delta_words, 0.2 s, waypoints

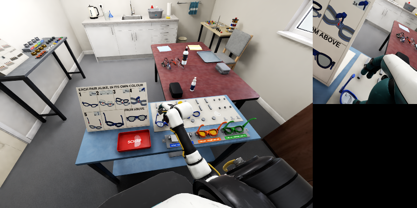R 34 599 458, -28 96 4, -23 -11 97, 54, tips 15 13 124, 24 81 126, 6 82 125, -10 40 66, -21 39 60. Base. Head -23 47. Camera 714, 0 73 68, 100 0 0

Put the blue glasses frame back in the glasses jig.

R left 4 down 47 near 5 tipaway 0 close 1t500500500i500500500m500500500r500500500l500499500 B500500500
